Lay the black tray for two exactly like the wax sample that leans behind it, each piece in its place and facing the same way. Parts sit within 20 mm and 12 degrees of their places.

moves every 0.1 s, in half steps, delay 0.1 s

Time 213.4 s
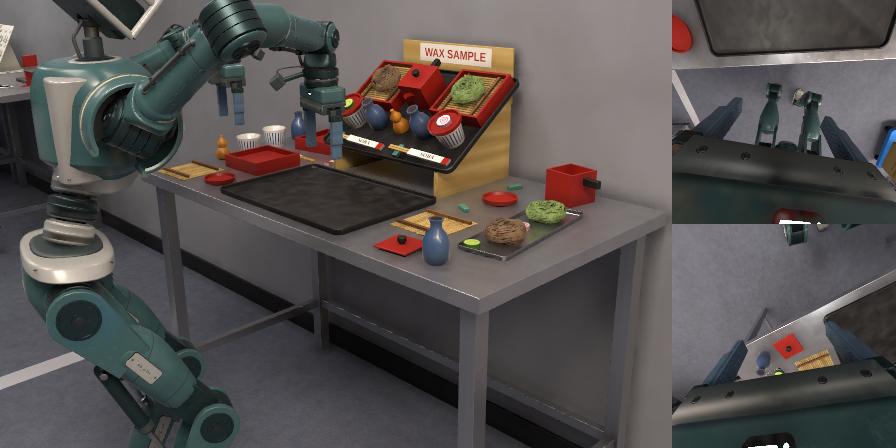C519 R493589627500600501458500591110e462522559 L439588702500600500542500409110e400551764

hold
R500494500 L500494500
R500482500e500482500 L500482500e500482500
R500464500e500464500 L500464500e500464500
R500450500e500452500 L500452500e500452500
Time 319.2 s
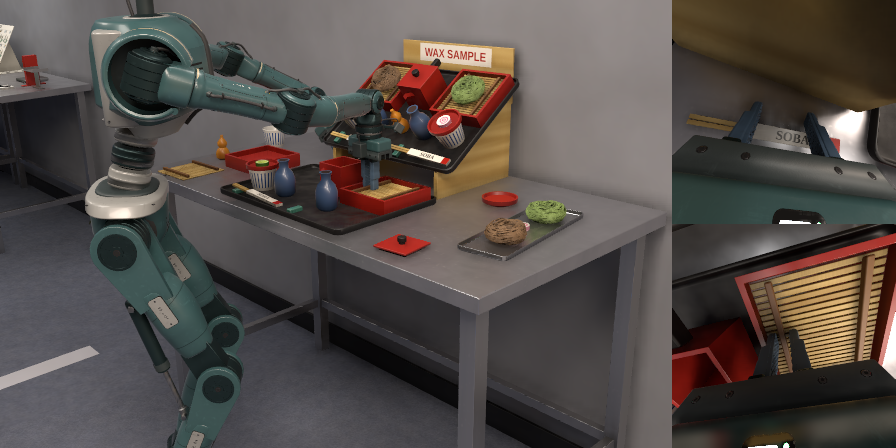C519 R519638725500600500565500424017e476576664 L508646824549576457434500425060e421567823

hold
hold
R500482500 L490500508
R500464498 L480500518
R504458482502498498500 L470500526
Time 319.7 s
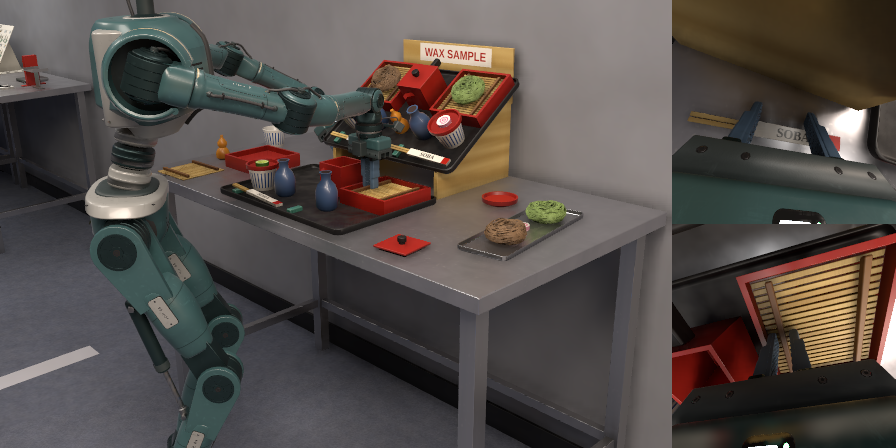C519 R519635725500600500565500424017e477574663 L506646826549576457434500425060e420567823

R505470462502494498525 L464502531
R511476434504492498500 L464500531
R513478414504488496500 L466500531e476504504
R518484388506486496500e508514378 L468500529e476508504
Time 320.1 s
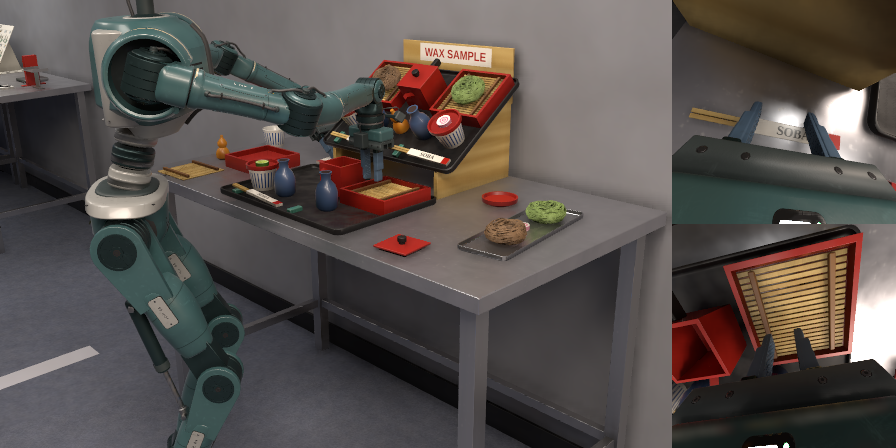C519 R521629713503600503569500428038e481575647 L499646832549576457434500425060e415567825

R520492374506484496500 L474500520
R520498364506484494500 L490496508
R520500366506484494500 L506490496500500500480
R520504366508484496500 L514474488
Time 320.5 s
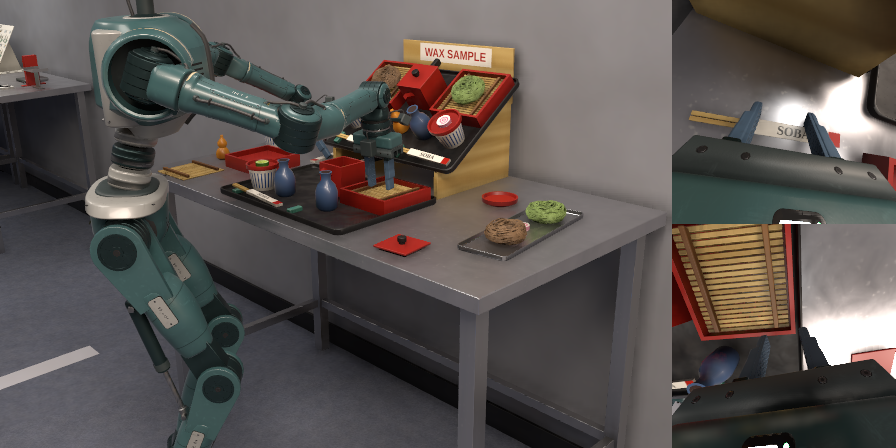C519 R525627689507599507576500435042e481577626 L496645835549576457434500425058e413568825

R522508366508484496500 L514458488
R520510366508484496500 L506458494504510504500
R520512370506484496500 L496468502508522508500
R518514380506484496500 L490476504512538512500
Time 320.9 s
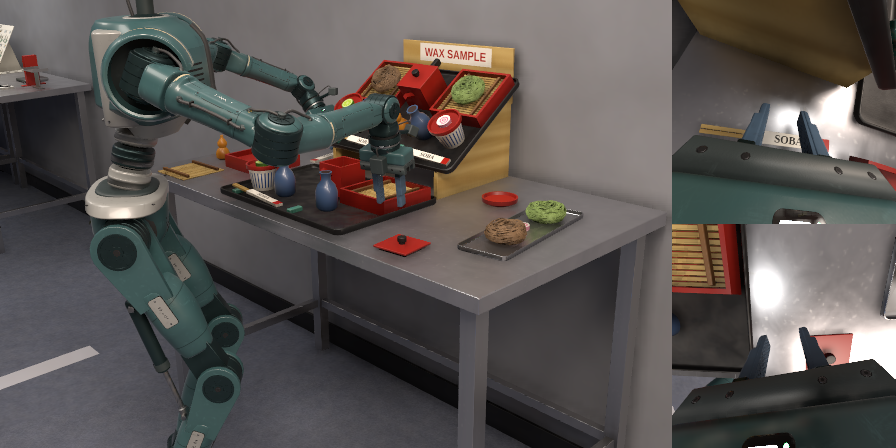C519 R529629661509599514583500444042e473576602 L498638833545577456430500428040e412565826

R516516396506486496500 L488476504516550514500
R513516422504490498500 L486476504522560514500
R509514446502494498500 L486478506528566514500
R504510474 L486480508532568511500
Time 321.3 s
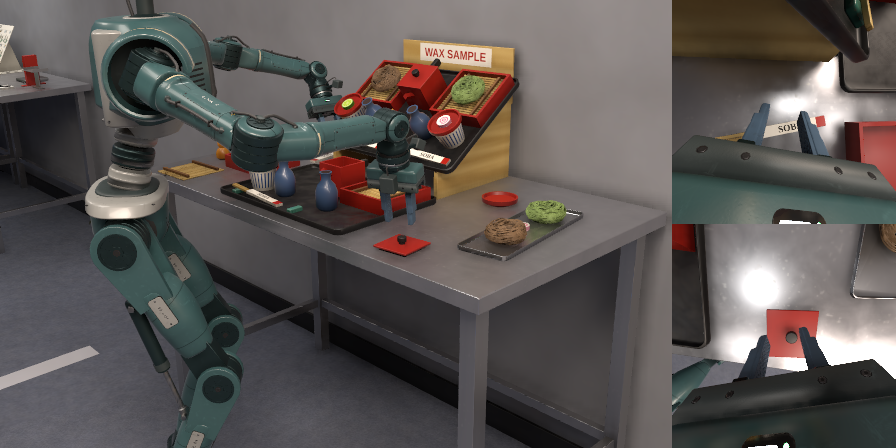C519 R533632640511598519588500452042e464575589 L495632835517588456407500464040e423563823

L488478508532570507500e538476489
L488476510532570503500
L490480512532568499500
L494504512532568495500
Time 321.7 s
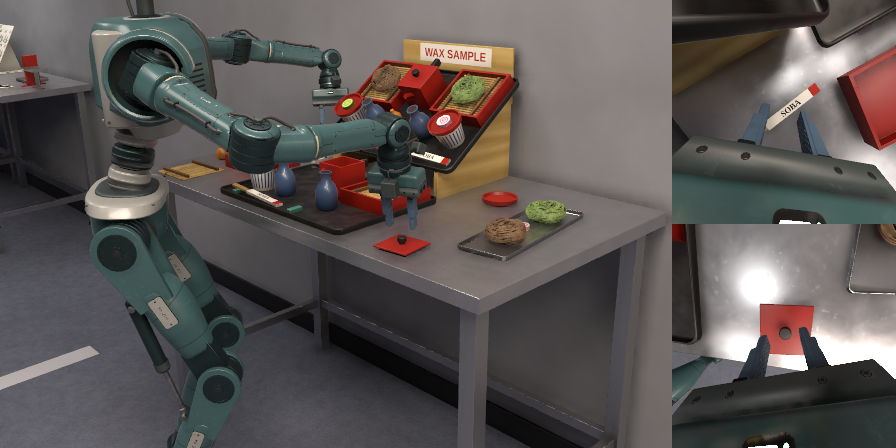C519 R533633639511598519588499453042e464576588 L493628837497596471400499508040e428560821

L496528510532568491500
L498542510528562490500
R500500500 L498544508522554488500
L500544506516540490500
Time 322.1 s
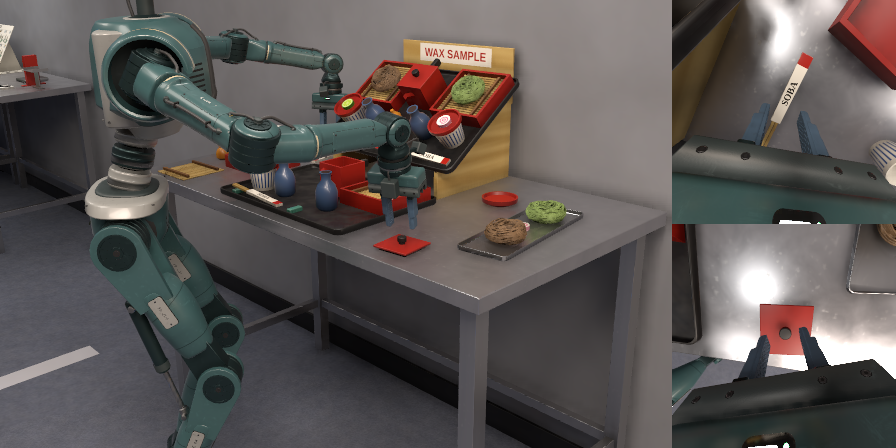C519 R533633639511598519588499452042e464575588 L492635839495600495417499556040e425560823

L500540504512528492500
L500526502506514496500
hold
hold
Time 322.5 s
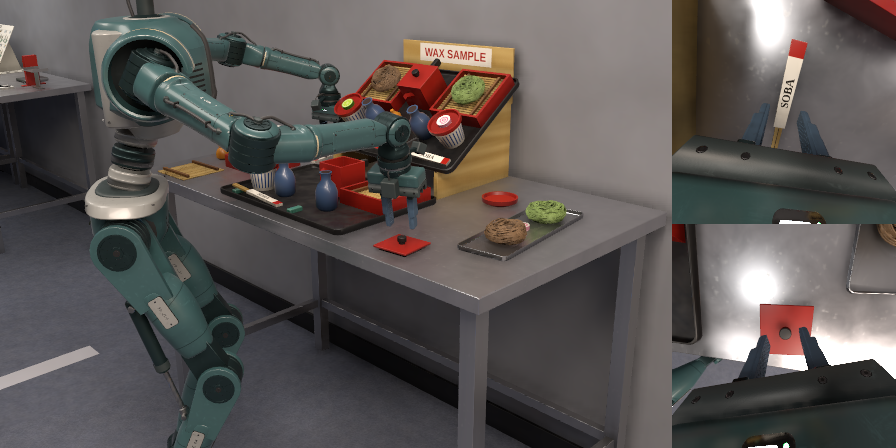C519 R533633639511598519588499452042e464575588 L492640840498600501425498566040e424561823

hold
L502522500500498500500
L502542502500496500500e514510492
L500542502
L500524502500498498474
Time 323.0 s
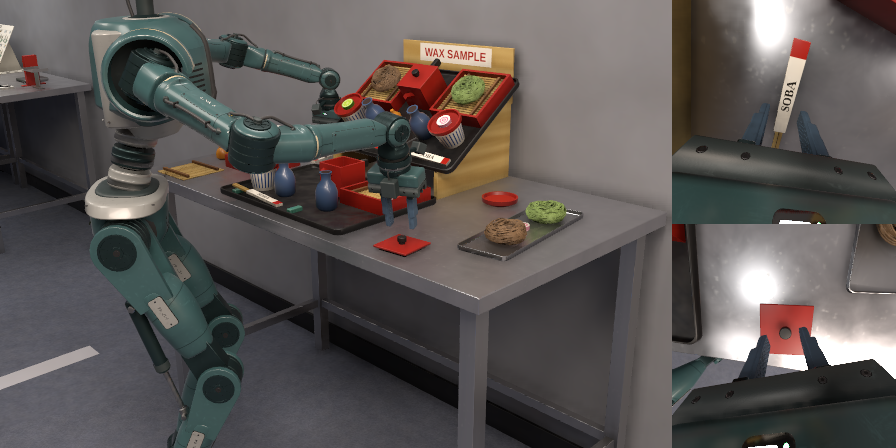C519 R533633639511598519588499452042e464575588 L492644840498600501424498565040e425562822

L500512500
hold
hold
hold
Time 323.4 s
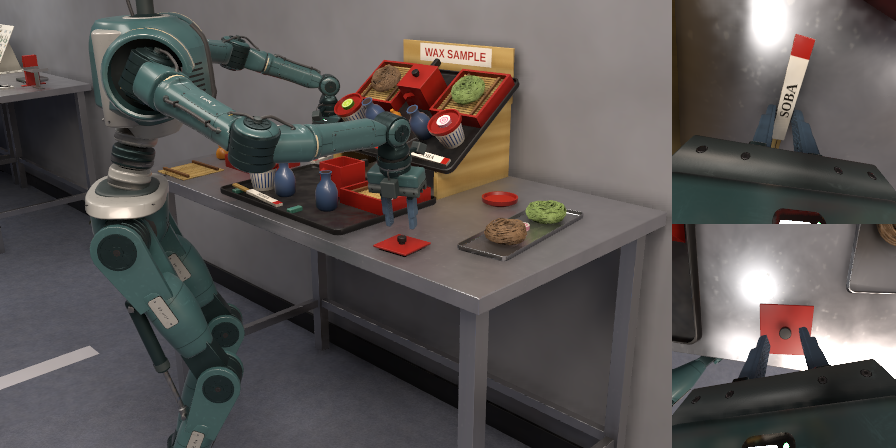C519 R533633639511598519588499452042e464575588 L492648840499600501424499565020e426563822

hold
L500500500500500500494
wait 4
L500460500
L498420496
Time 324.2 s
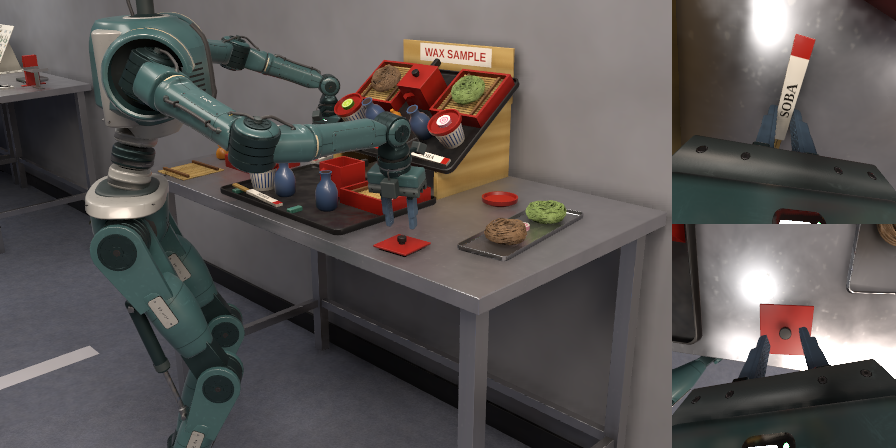C519 R533633639511598519588499452042e464575588 L492648840499600501424499565019e426563822

L490394482500496500500
L479394464498490500500
L469392446498486500500
L461398431500480502500
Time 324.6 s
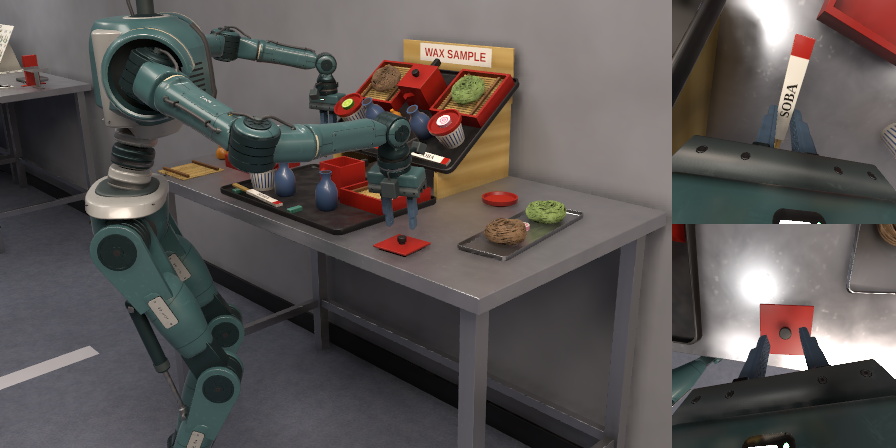C519 R533633639511598519588499452042e464575588 L490626835500600501421499561019e415555826

L453430409500474502500
L448468391500470500500
L446490379500468500500
L450496375500466502500
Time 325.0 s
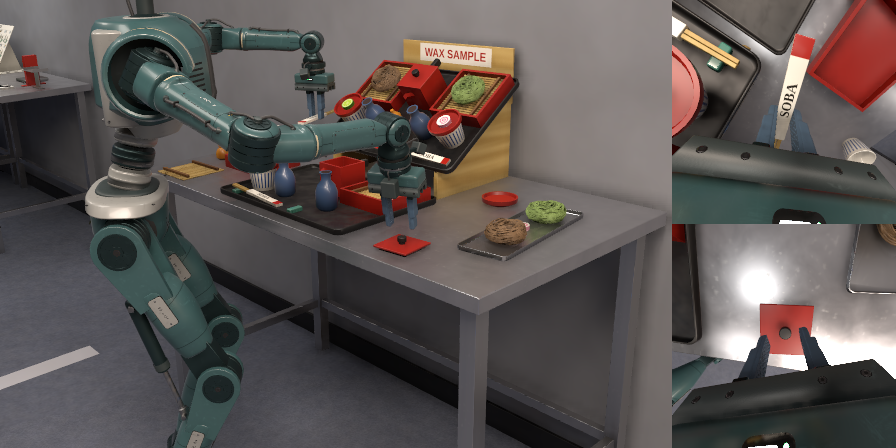C519 R533633639511598519588499452042e464575588 L481613816501600503411500545019e406553828

L456500371498466502500e506496500
L462502369498466502500e526496500
L468502367500464500500e548500491
L474502364502464500500e570506487
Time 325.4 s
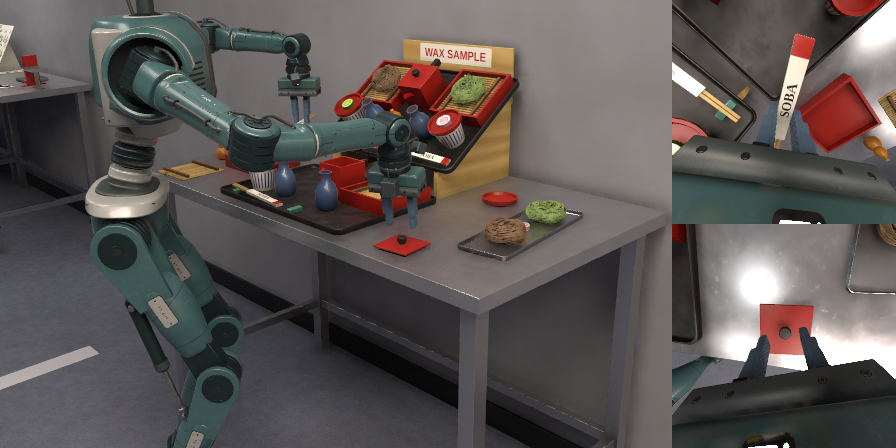C519 R533633639511598519588499452042e464575588 L473612793501600503403500525019e407552828

L480504364500466502500e592506477
L486506364500466502500
L494506364500464502500
L500506364500464500500
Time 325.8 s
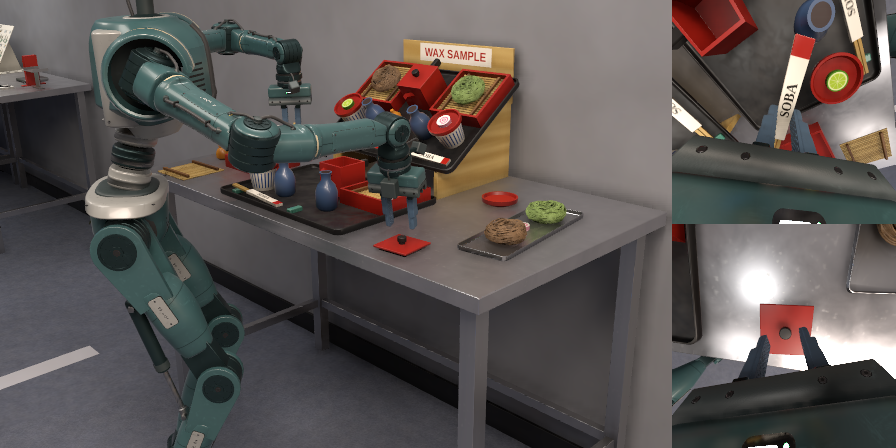C519 R533633639511598519588499452042e464575588 L469613761501600505400501497019e432554820

L508506366500464500500
L514508368502464500500e620512398
L522510368502464500500e608508390
L528512370500466500500
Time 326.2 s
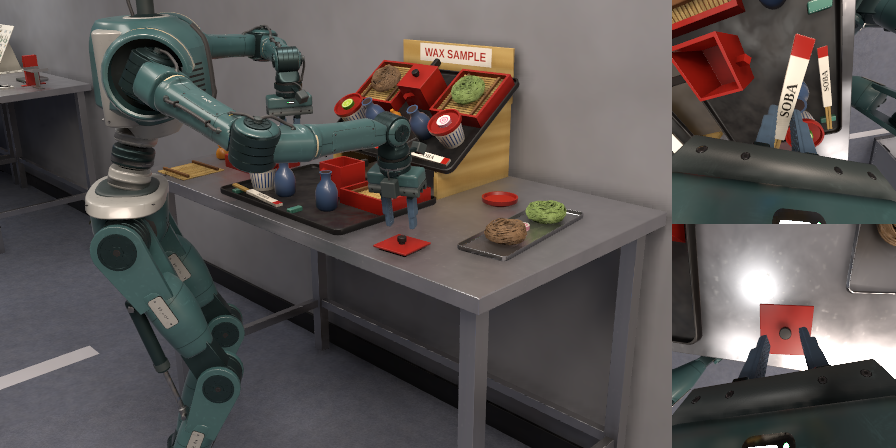C519 R533633639511598518588499452042e464575588 L470614736499600506403501475019e451556806

L532518371500466500500
L538524373500466500500
L542540379500468500500
L542556391500472500500
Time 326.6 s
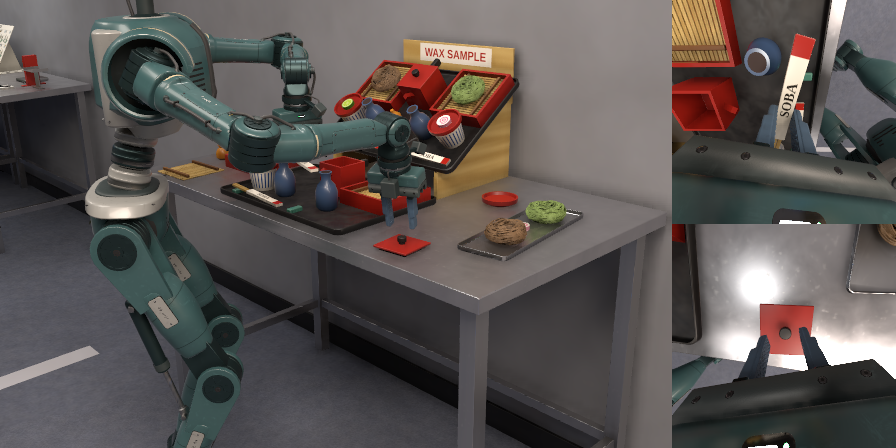C519 R533633639511598518588499452042e464575588 L477618709497600506412501452019e468560780

L537570413500478500500
L531574435498482498500e505534432
L523566460498486498500
L516550478500492498500
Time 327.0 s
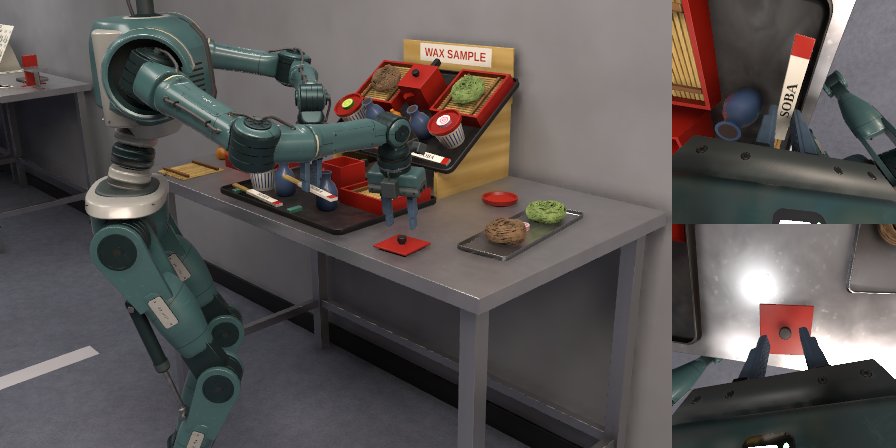C519 R533633639511598519588499452042e464575588 L484631690495600506422500438019e472568760

L508530492
hold
hold
hold
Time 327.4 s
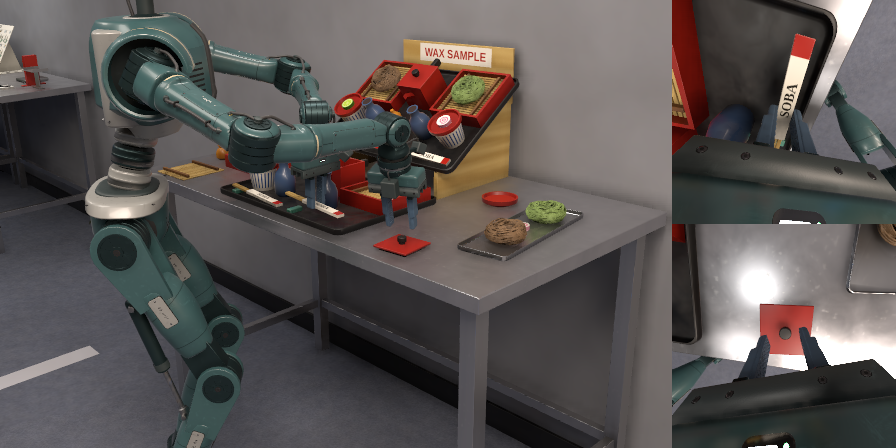C519 R533633639511598519588499452042e464575588 L485638687496600506424501435019e472571756

hold
R500512498502500502500 L502508500498500500500
R500524498 L502518498496500500500
R500534500502500502500 L502526500496500500500
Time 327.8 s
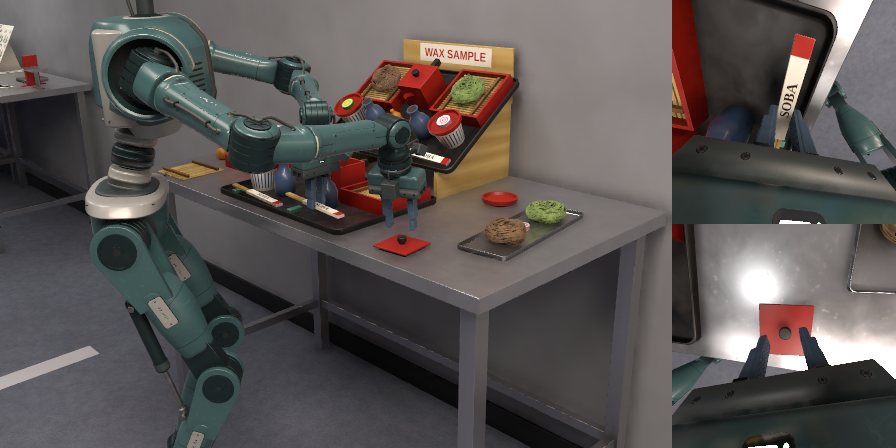C519 R533634639510598519588500452042e464576588 L486639687496600505424500435019e471571756

R500536500 L500526500
R500532500 L500524500
R500524500500500500472 L500518500500500500510
R500514500 L500510500500500500509
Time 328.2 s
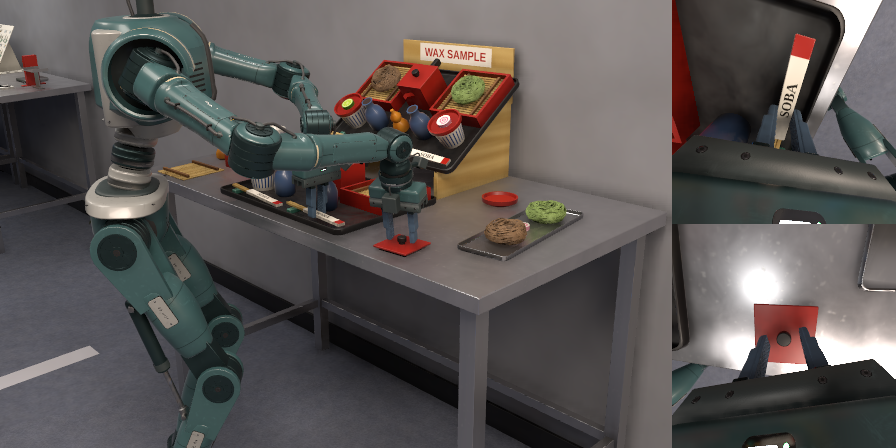C519 R533642639509598520588501452039e463579590 L486644686496600504424499435025e470574756

hold
hold
hold
hold
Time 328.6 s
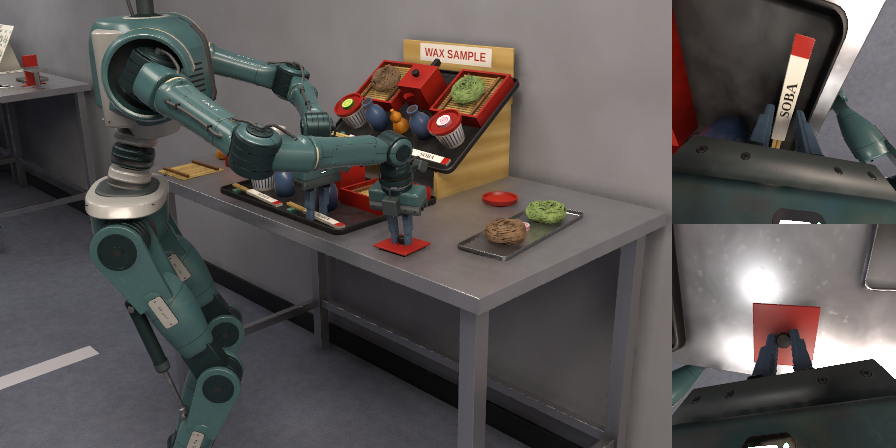C519 R533642639510598520588501452018e463579590 L486645686496600504424499435028e470575756

hold
R500500500500500500494
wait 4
R500482500 L500468500
R500462504 L500432500
R498452520 L500410500
R497456540500502500500 L500408504500500500540e510452512
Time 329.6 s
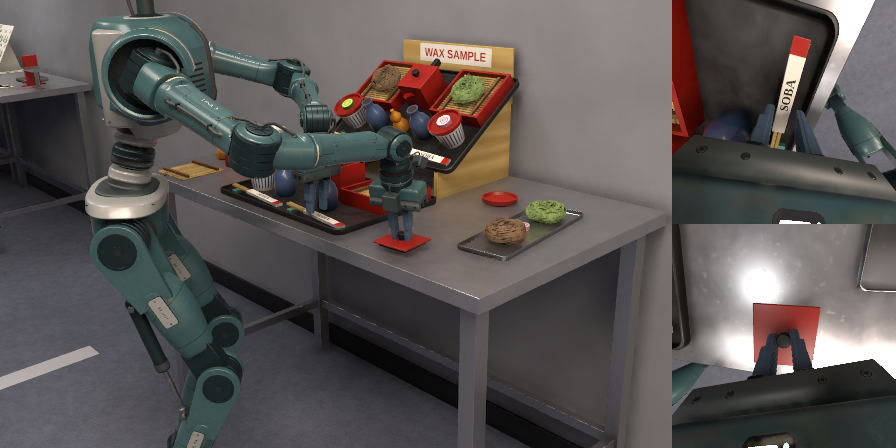C519 R533638639510598520588501452018e464577590 L486638686496600504424499435028e471572757

R495458570 L496412518500498500540e508448522
R491460592500502500500 L491422540500496502540
R486462612500502500500 L483446578500492502540
R482464618500504500500 L478468612500486500540
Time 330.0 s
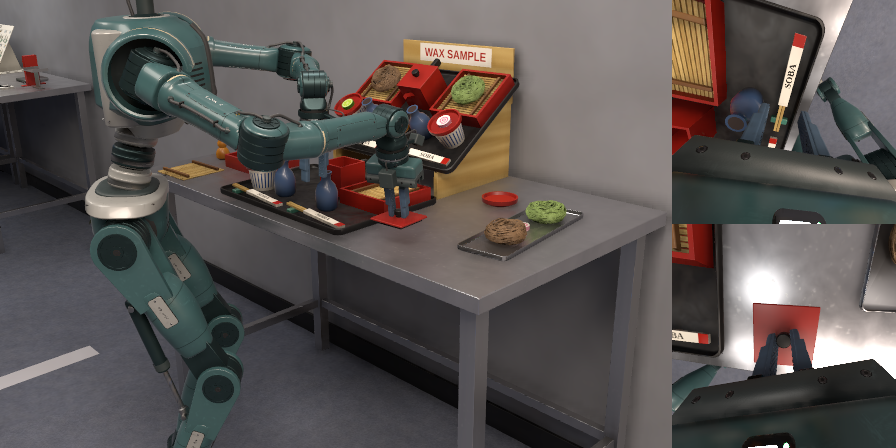C519 R532630652510598520587501451018e468576594 L485620690496600503425499434046e473562762

R478466622500504500500 L474486628500484500540
R474470624 L474494630500486500532
R472474622500502500500 L474498630500486500500
R468476623500504500500 L474498630500484500500
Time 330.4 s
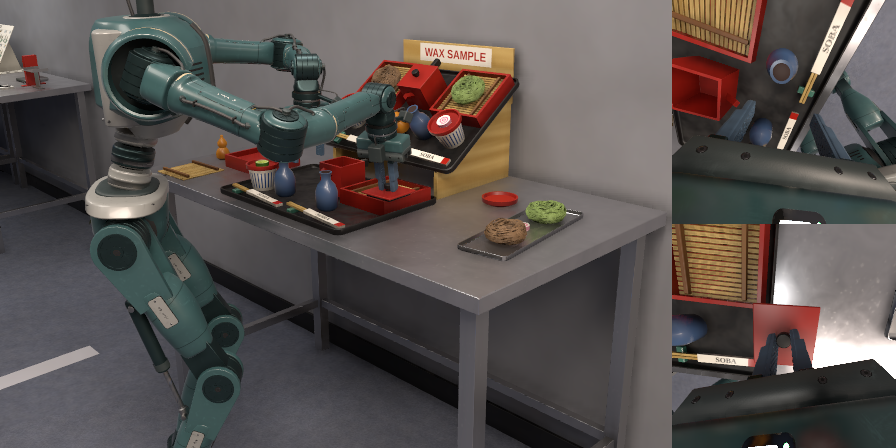C519 R527623678510598519586501449018e476575608 L480615715497600503432499427082e465560787

R464476621500504500500 L472498632500484500500e410484609
R462476621502504500500 L472498632500484502500
R458478619 L472498630500486500500
R454482617500504500500 L474500628500486500500
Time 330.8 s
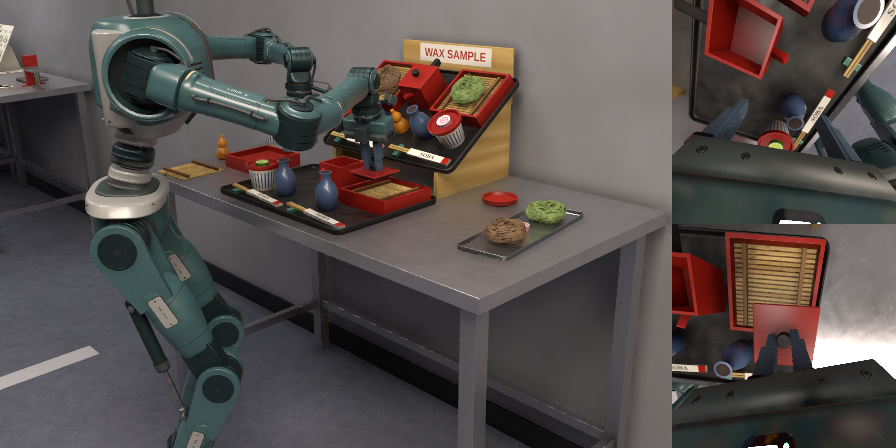C519 R519617706510598519585502447018e482574631 L474614746497600502442499419096e440557815

R452488617500504500500 L474502630500484500500
R452496613 L474504630500484500500
R452502603500502500500 L474508630500484500500
R455502589 L474510630502484500500
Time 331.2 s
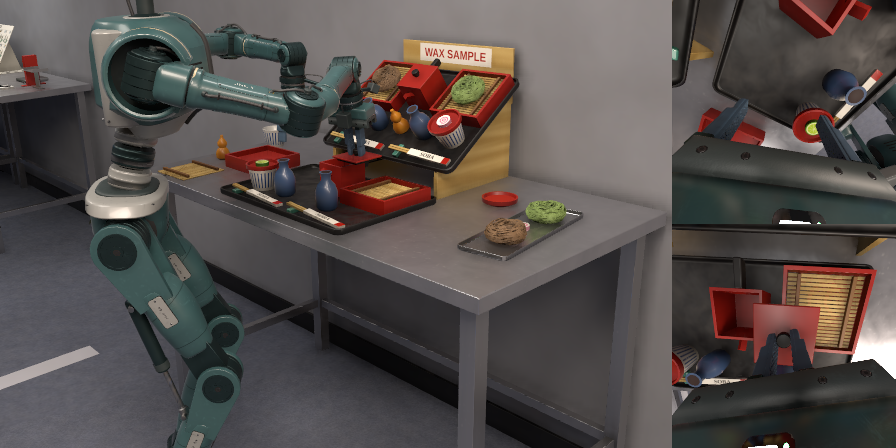C519 R510615727510598519584502445018e482573646 L469615770497600501450500414096e420556825

R465502567502502500500 L474510630502484500500
R475504544502502500500 L474510630500484498500
R486502522 L474510628500486498500
L476510628502486500500
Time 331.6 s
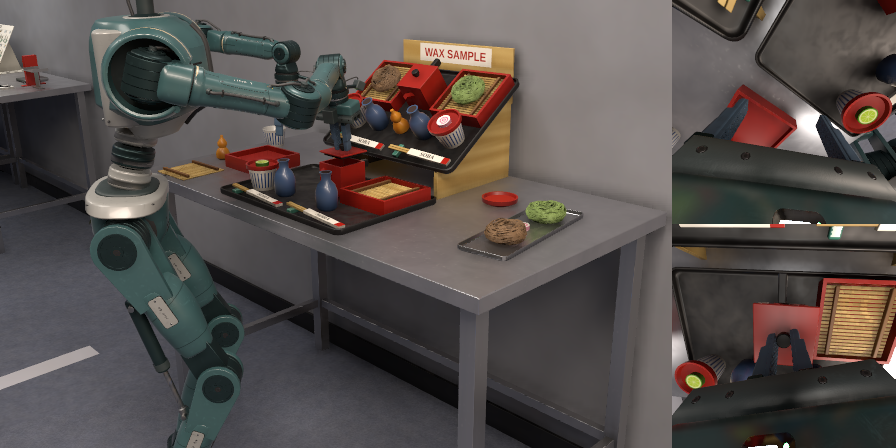C519 R502616743510598519583502444018e479572660 L463617801497600501461500408096e393551828

L476512628502486500500
R502500500 L476514628500484498500
L474514630500484498500e468496499
L474512630502484500500e482502498
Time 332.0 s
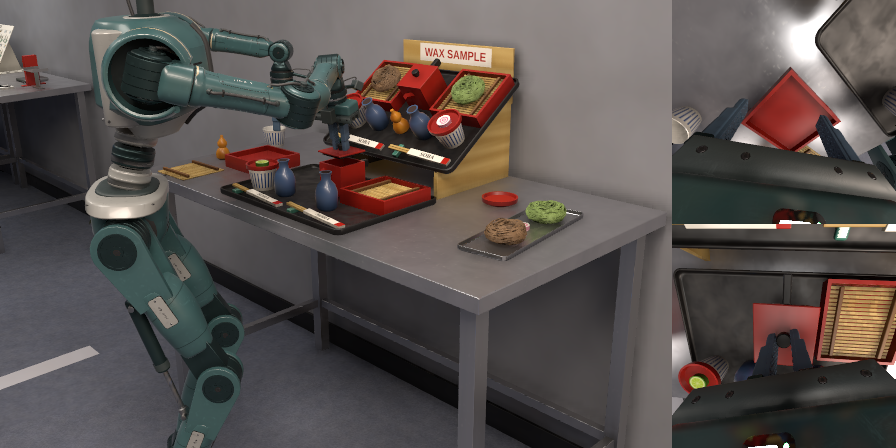C519 R502616743510598519583502444018e479572660 L457619828497600501471500404096e385549828

L474512630502486500500e494504500
L474514628502486498500
L474516628502484498500
L476516626500484500500
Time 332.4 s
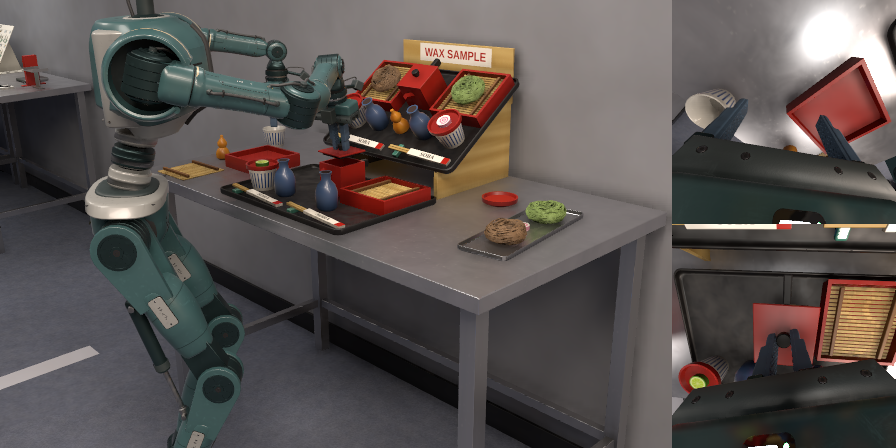C519 R502616743510598519583502444018e479572660 L451622855497600501481500402096e385550828

L478516616500486500500
L482516598502488500500
L487516574502490500500
L493514552502494498500
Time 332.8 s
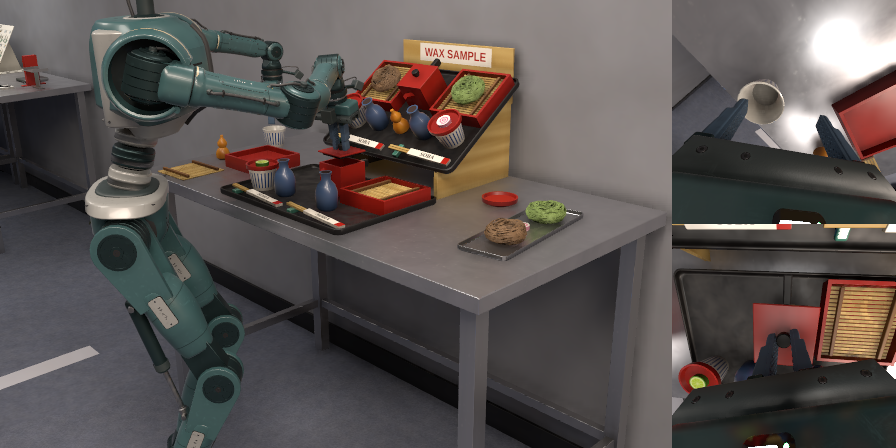C519 R502616743510598519583502444018e479572660 L446625876497600500490500401096e393552828

L498508526
L500504508502500500500
hold
hold
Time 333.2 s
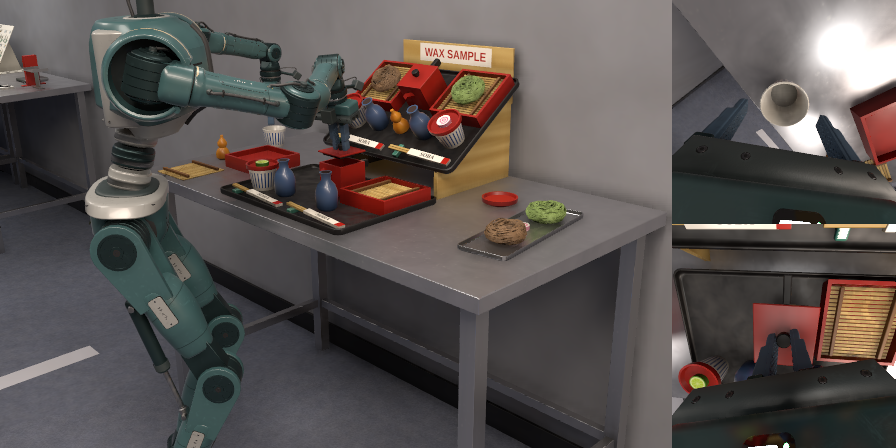C519 R502616743510598519583502444018e479572660 L445627883498600500493500400096e397554828

hold
R500508500498498500500 L502514500
R500518502 L502528500
R500524502500498498500 L500542498
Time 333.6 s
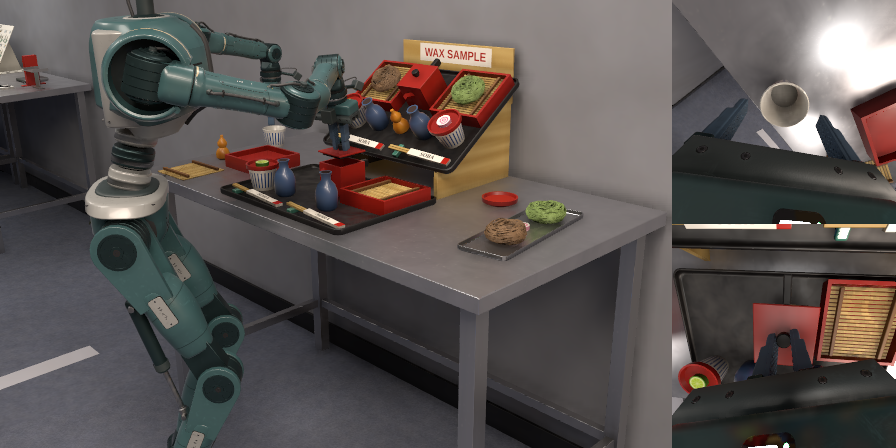C519 R502617743510598519583502444018e479572660 L445628883498600501493500400096e398554828

R500524500500498498500 L500546500
R500522498 L500538500
R500518500500500500514 L500526500500500500473
R500510500 L500512500
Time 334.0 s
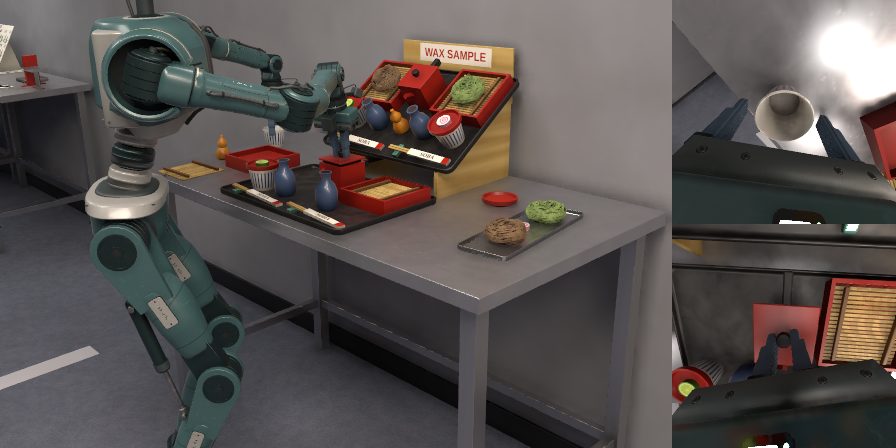C519 R502622743511598518584501445018e478574660 L445636883498600500492500400096e401556828

hold
L500500500
hold
hold
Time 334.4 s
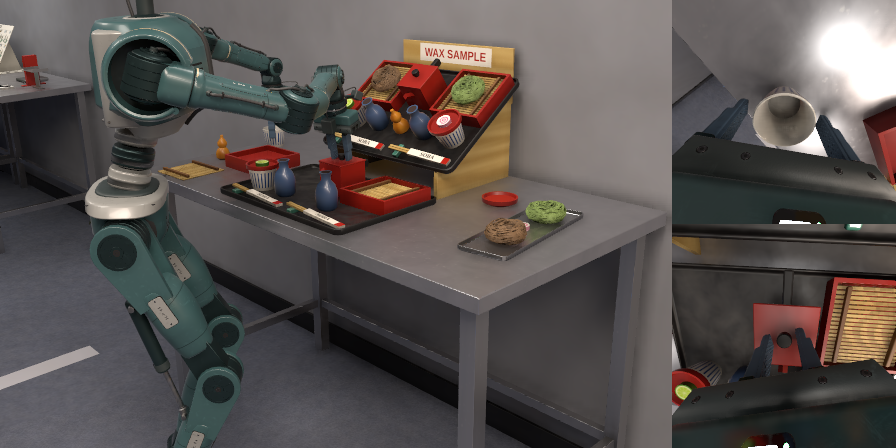C519 R502623743511598518584501445032e478575660 L445638883498600500492500400090e402557828

hold
hold
hold
L500500500500500500492
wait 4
R500478500 L500482500
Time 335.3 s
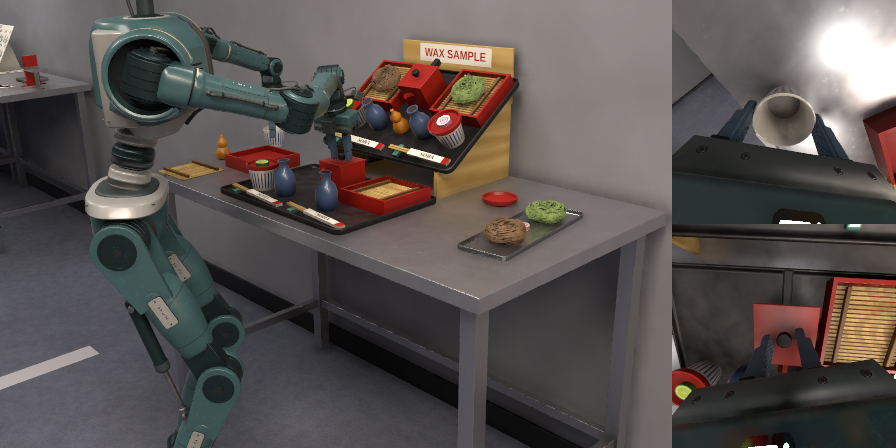C519 R502623743511598518583501445032e478575660 L445638883498600500492500400075e402557828

R502456498500502502500 L500464496
R508456482498512502500 L504456480
R515474462496526502500 L507458458
R525484440496542504500e509504462 L515460430
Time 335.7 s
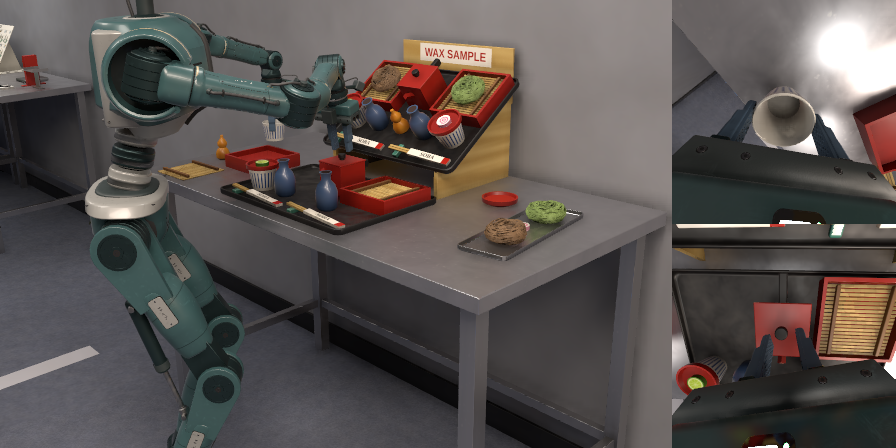C519 R503616741511598517580501440032e479572660 L446631880498600501492501400075e398555828

R533486419496554506500 L520458404
R538488399494568508500 L526460382
R542486389494576508500 L528462372e458490497
R544488385494580510500 L528470368e474496498
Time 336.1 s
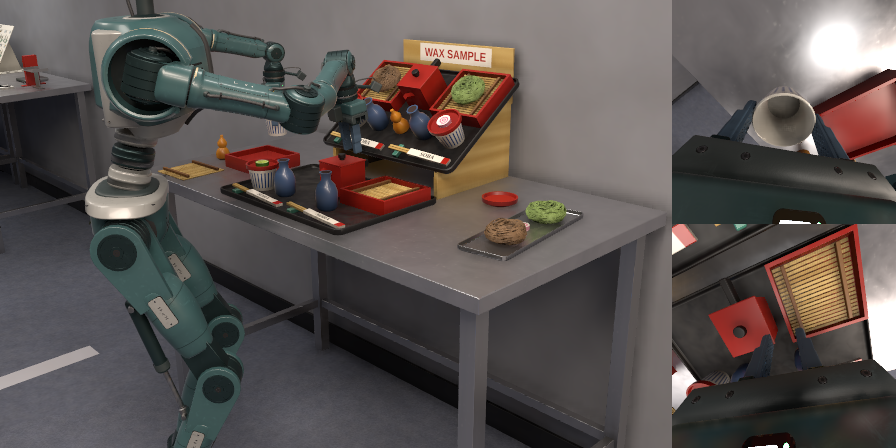C519 R511612720511599507542502409032e482572646 L451622856498600502492502400075e385549828

R546490385496580512500 L530474365e490502500
R546490385498580512500 L532478363
R544494385498580512500e501486428 L534480363
R544492387500580512500 L536480365498502500500
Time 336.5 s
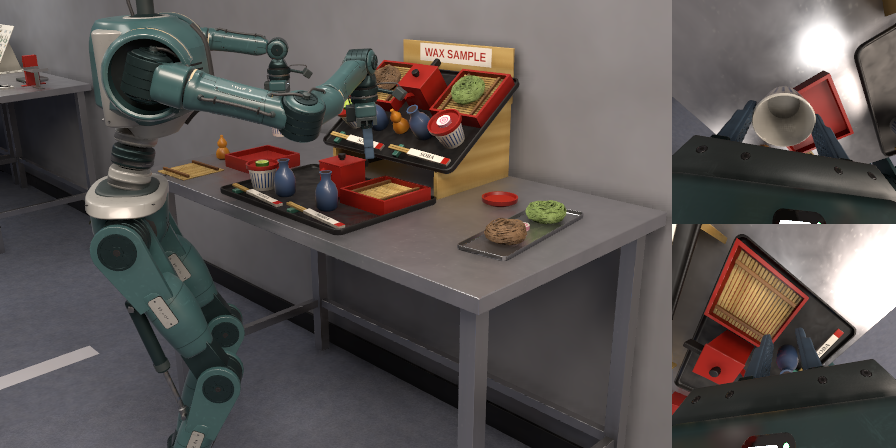C519 R519611699506600502492502400032e483573635 L457618832499600502493502400075e383550827

R546492387502580510500 L538482365
R544494387504580510500 L538482365498500502500
R546496387506580510500 L538482365
R546496389508580508500 L538482367
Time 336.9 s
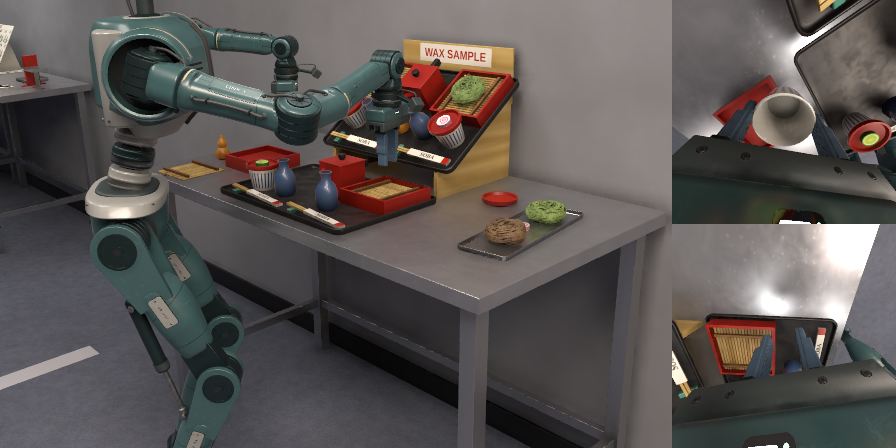C519 R530609672498600504433501426032e481571617 L466613801499600502492502400075e398552828

R548498389508580508500 L540482367
R548498389508580506500 L542482367e618506480
R550498389510580504500 L544482367
R550500389510580502500 L544484369
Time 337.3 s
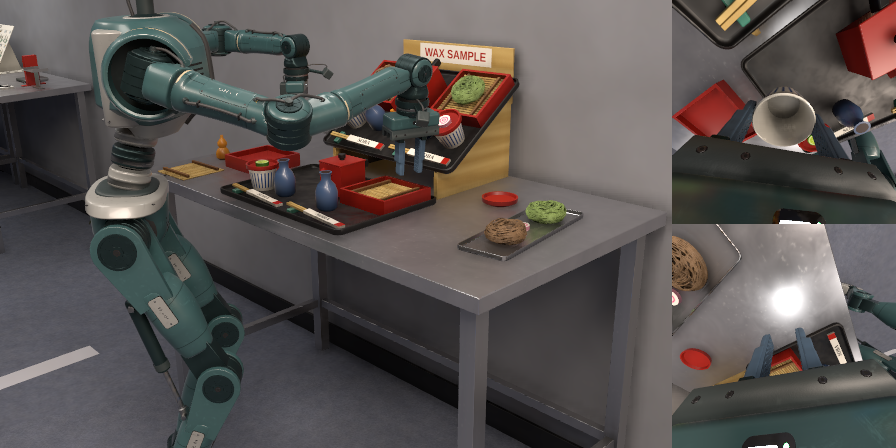C519 R539609652497599511405500468032e478570609 L474610776499600501492501400075e415554826

R550500391510578500500 L544484369
R546500401510572500500 L546486371
R541500411508562498500 L546488369
R531500431506548498500 L548490369e606496406
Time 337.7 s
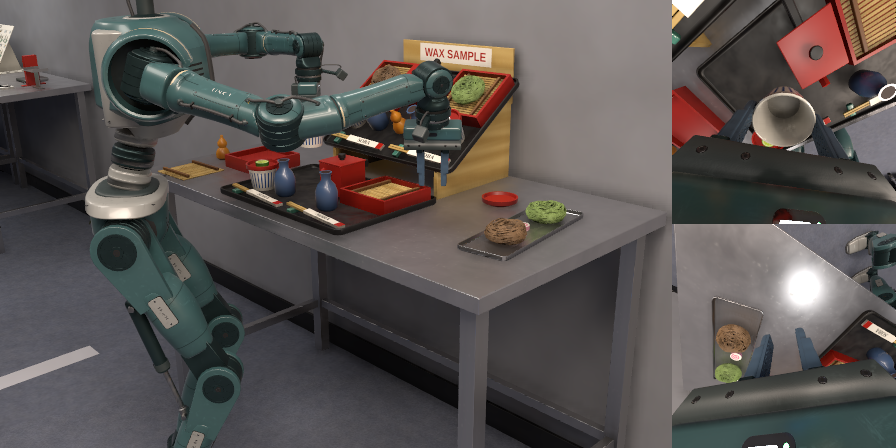C519 R549609630504598519402499522032e475569602 L483608749499600501493501400075e441555814

R521502452504532498500 L550492369500502498500
R512502476502516498500 L550496371
L552500371
L554504373
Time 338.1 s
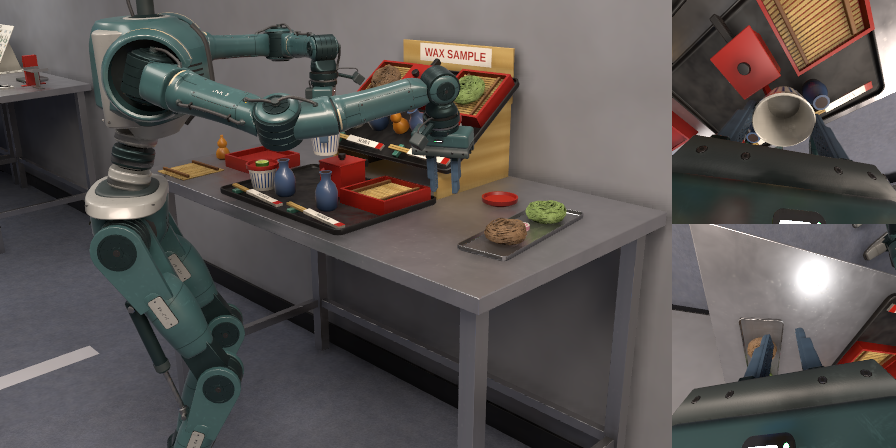C519 R553609622509597521409500541032e474568600 L495606718499600501492501400075e466555786

R500500502500500500500 L554510375e548502375
L552532383e534510379
L548556395498500498500e520522390
L533582429e509536420
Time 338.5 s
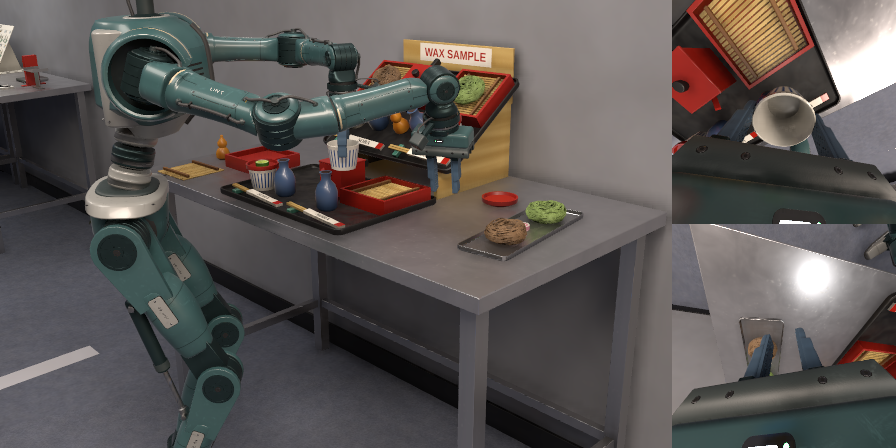C519 R553609622509597521409500542032e474568600 L505613693499600501492501400075e473557761

L519592464
L510584492
L504560502
L502532502
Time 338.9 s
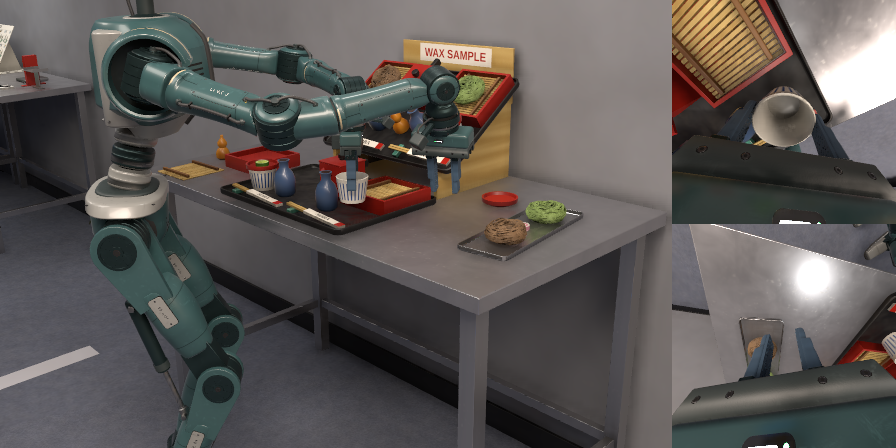C519 R553609622509597520409500541032e474568600 L507628688499600500492500400075e473564754

hold
hold
hold
L498520502500498500500
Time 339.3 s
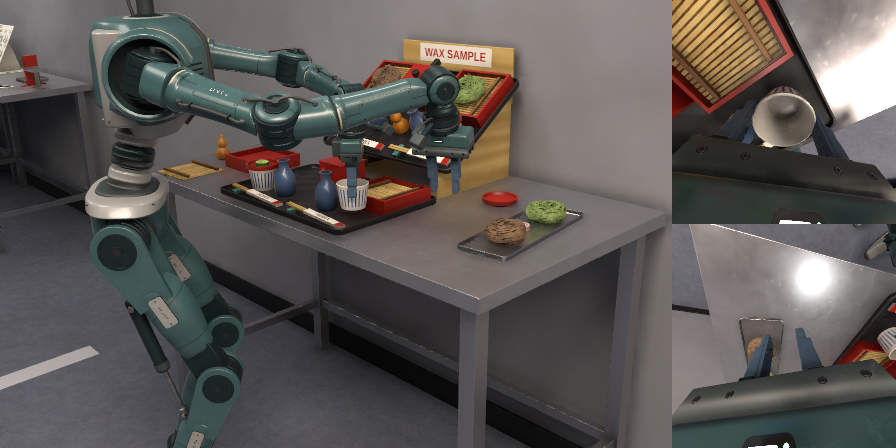C519 R553609622509597521409500541032e474568600 L507631688499600500492500400075e473566754

L498538502
L498538502
L500522500500500500513
L500510500
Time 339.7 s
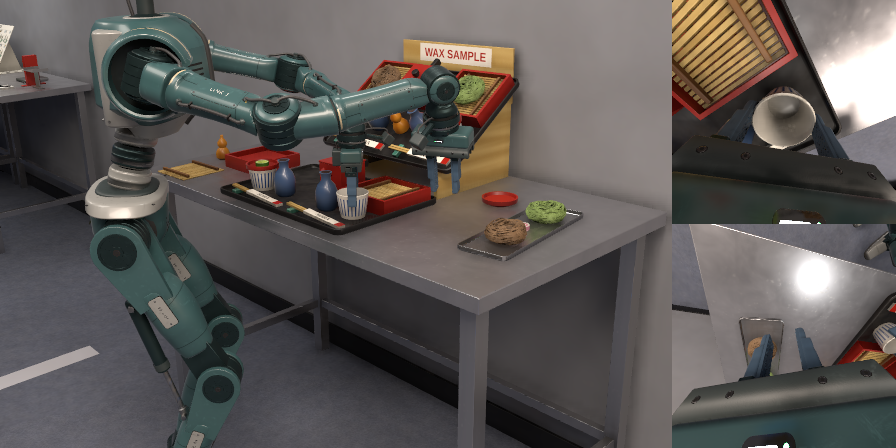C519 R553609622509597521409499541032e474568600 L507637689499600500493500400075e472569754

hold
hold
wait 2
L500468500
L500440504e508464510
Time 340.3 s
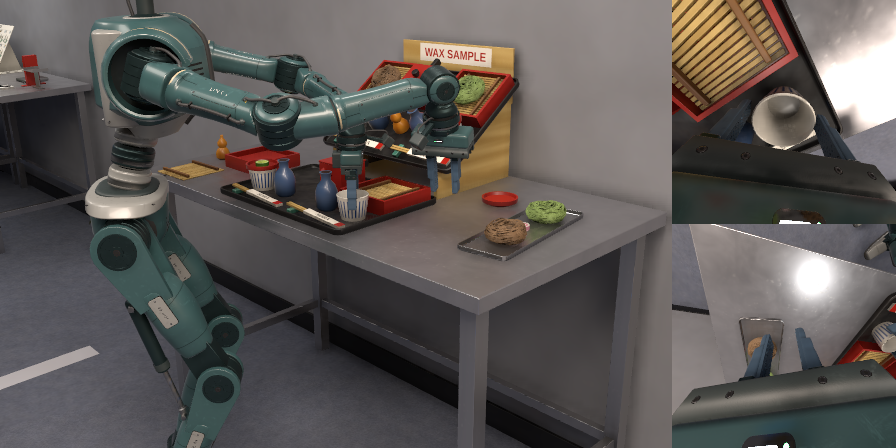C519 R553609622509597521409500541032e474568600 L507638689499600500493500400088e472570754

L496432516
L491444538
L485446566500498500500
L479446592500496500500
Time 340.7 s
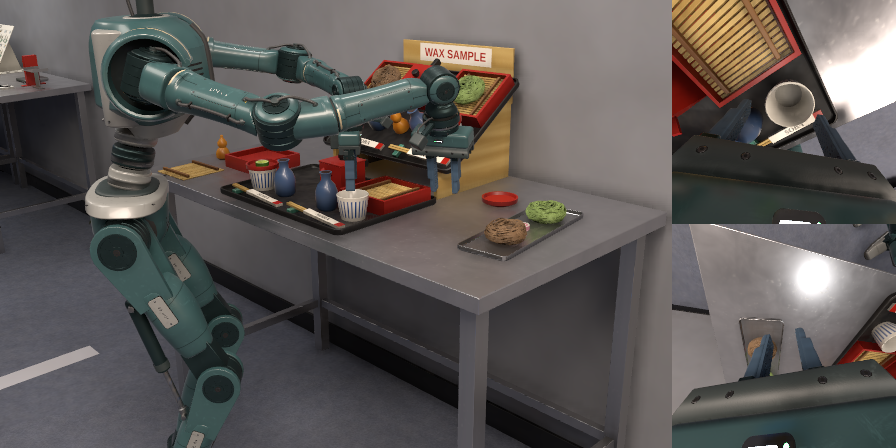C519 R553609622509597521409499541032e474568600 L506624694500600500493500400088e472562764

L474450610500494500500
L472456618e464472613
L470468627500496502500
L470482631500494502500
